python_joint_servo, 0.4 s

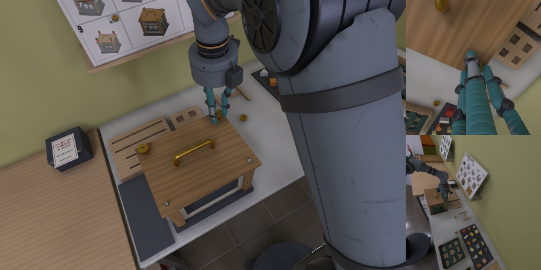R joints -73 80 39 79 -21 74 170, 531 100 211, -1 0 -100, 29 96 0, 27. Torso joints 855. Base. Camera 192 273 670, 53 -19 -82, -46 -89 -9
arm.servo_j([-1.276, 1.393, 0.679, 1.375, -0.361, 1.289, 2.960])
arm.gripper.move(0.027)
torso.move(0.855)
base.move(0.000, 0.000, 0.000)

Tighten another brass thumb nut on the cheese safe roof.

arm.servo_j([-1.288, 1.408, 0.681, 1.375, -0.354, 1.282, 2.835])
arm.gripper.move(0.040)
